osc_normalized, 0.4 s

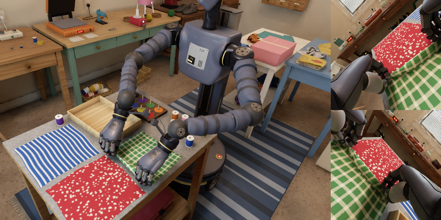R 730 91 807, 13 5 -99, 92 36 14, 0, tips 17 47 120, 22 59 125, 4 55 123, -12 54 122, -27 56 109. L 725 267 807, 16 -1 -99, -99 7 -16, 0, tips 17 -45 121, 21 -59 125, 4 -57 124, -12 -53 122, -28 -55 109. Base. Camera 1101 669 1525, -61 -53 -59, -69 72 7

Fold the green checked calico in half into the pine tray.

[-0.044, -0.018, 0.007, 0.000, 0.000, 0.000, 0.73, -0.017, -0.149, 0.052, 0.001, 0.082, 0.030, -0.001, 0.057, 0.017, 0.000, 0.057, 0.000, 0.000, 0.047, 0.000, -0.049, 0.001, 0.011, 0.000, 0.000, 0.000, 0.72, -0.013, 0.157, 0.051, 0.006, -0.103, 0.031, -0.001, -0.065, 0.019, -0.001, -0.052, 0.000, 0.000, -0.050, 0.000, 0.000, 0.000, 0.000]
